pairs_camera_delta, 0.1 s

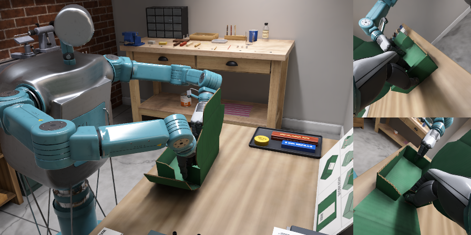R 31 167 946, -4 89 45, 49 -37 79, 0, tips 17 38 124, 17 50 125, 6 45 62. L 82 83 1116, 7 95 30, 38 -30 88, 0, tips 15 -37 123, 17 -57 124, 7 -46 60. Base. Camera 563, -4 -92 -40

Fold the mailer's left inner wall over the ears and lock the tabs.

R: position x=+1 y=+4 z=+2 rotation rx=+0.2 ry=-0.2 rz=+0.4 thumb thumb_x=+1 thumb_y=+28 thumb_z=-14 index index_x=+6 index_y=-29 index_z=-16 middle middle_x=+0 middle_y=+0 middle_z=+1 | L: position x=-1 y=+4 z=+2 rotation rx=+0.5 ry=-0.1 rz=+0.2 thumb thumb_x=+0 thumb_y=-2 thumb_z=+0 index index_x=+0 index_y=+2 index_z=-1 middle middle_x=+0 middle_y=+0 middle_z=+2 | base forward=+0 left=+0 turn_left=+0.0
